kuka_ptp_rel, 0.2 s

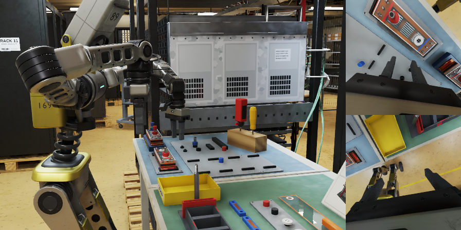R joints -8 105 32 134 -63 96 -129, 273 -296 230, 0 0 -100, 0 -100 0, 110. L joints 108 36 -114 113 -82 72 -72, 393 126 94, 1 0 -100, -57 82 -1, 40. Torso joints 431. Base. Camera 339 -1243 424, 3 98 -17, 100 -3 -2

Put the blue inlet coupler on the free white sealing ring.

L: PTP_REL {A1 0.84, A2 2.78, A3 -1.55, A4 -1.53, A5 0.44, A6 -0.07, A7 18.72}
